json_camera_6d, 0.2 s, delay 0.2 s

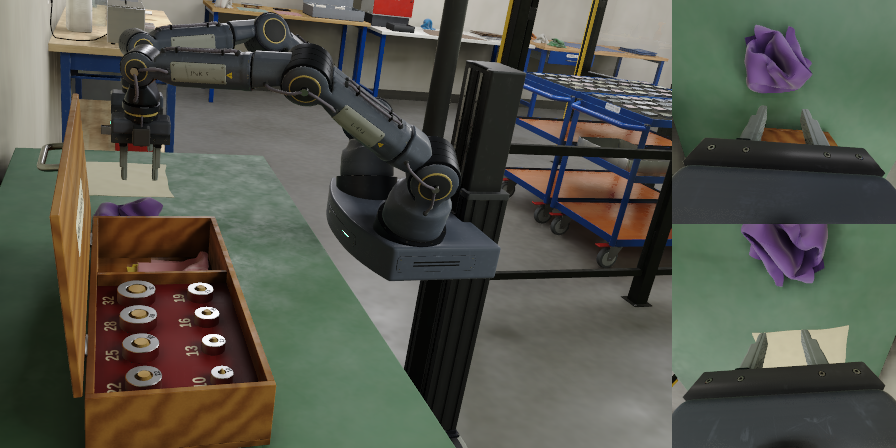R -456 -181 1584, -12 92 37, -95 0 -31, 48. L -399 -103 1407, -15 88 46, 95 0 31, 49. Base. Camera 616, 12 -92 -37
{"right": {"position": [-0.456, -0.181, 1.584], "rotation": [0.282, 0.385, -0.879, -0.952, -0.002, -0.306], "gripper": 0.048}, "left": {"position": [-0.399, -0.103, 1.407], "rotation": [-0.269, -0.480, 0.835, 0.951, 0.004, 0.309], "gripper": 0.049}, "base": [0.000, 0.000, 0.000]}

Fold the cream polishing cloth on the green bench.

{"right": {"position": [-0.457, -0.181, 1.584], "rotation": [0.282, 0.384, -0.879, -0.952, -0.001, -0.307], "gripper": 0.048}, "left": {"position": [-0.399, -0.103, 1.407], "rotation": [-0.269, -0.480, 0.835, 0.951, 0.004, 0.309], "gripper": 0.049}, "base": [0.005, -0.122, -0.002]}
